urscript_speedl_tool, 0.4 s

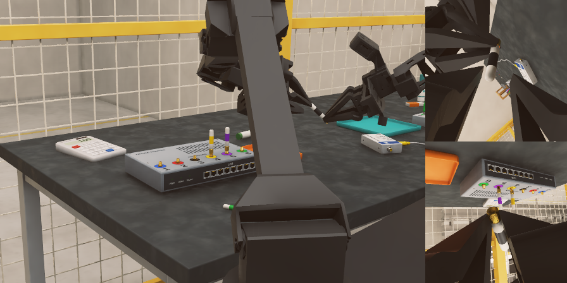R 228 232 1067, -80 52 29, -26 14 -96, 8. L 177 212 1071, 87 39 29, -48 62 61, 24. Camera 376, 0 26 97, 100 -2 0

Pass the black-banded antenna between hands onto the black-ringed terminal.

speedl(in_tool([0.002, -0.008, 0.003, 0.01, 0.01, 0.00]), a=5) # right
rq_move(255) # right
speedl(in_tool([-0.002, -0.006, 0.055, 0.02, 0.00, 0.01]), a=5) # left
rq_move(255) # left
